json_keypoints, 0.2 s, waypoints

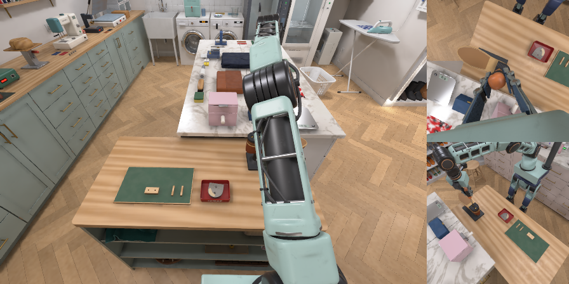R 644 -63 340, -16 -13 -98, -62 79 -1, 32. Base. Camera 2 136 766, 72 1 -69, 2 -100 0
{"arm": {"points": [662.7, -47.2, 457.4, 659.4, -83.4, 340.1, 627.6, -42.7, 339.8]}, "base": [0.0, 0.0, 0.000]}

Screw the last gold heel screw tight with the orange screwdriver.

{"arm": {"points": [662.7, -46.5, 463.2, 649.3, -70.9, 346.1, 637.1, -55.0, 345.9]}, "base": [0.0, -0.2, 0.000]}
